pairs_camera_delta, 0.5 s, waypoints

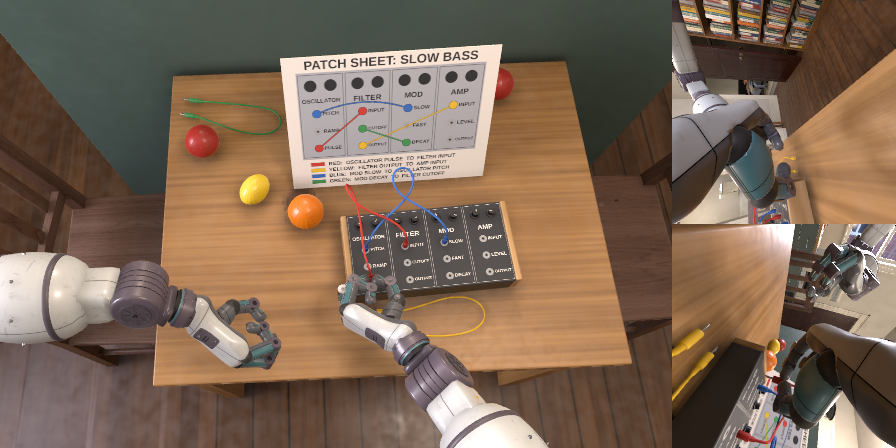R 63 94 1074, 7 -75 66, -100 -7 3, 0, tips 26 44 133, 30 67 136, 9 56 79. L -120 187 1052, 66 -14 74, -51 -81 30, 12, tips 24 -35 133, 26 -81 135, 9 -55 93. Base. Camera 1154, 0 -35 -94

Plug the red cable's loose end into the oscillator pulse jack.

R: position x=-2 y=+2 z=+1 rotation rx=+2.7 ry=-1.8 rz=-9.8 grip=+1 thumb thumb_x=+2 thumb_y=+17 thumb_z=-9 index index_x=+2 index_y=-17 index_z=-11 middle middle_x=+0 middle_y=+0 middle_z=-1 | L: position x=+0 y=+1 z=+0 rotation rx=+0.0 ry=+0.0 rz=+0.0 thumb thumb_x=+0 thumb_y=+0 thumb_z=+0 index index_x=+0 index_y=+0 index_z=+0 middle middle_x=+0 middle_y=+0 middle_z=+0 | base forward=+0 left=+0 turn_left=+0.0
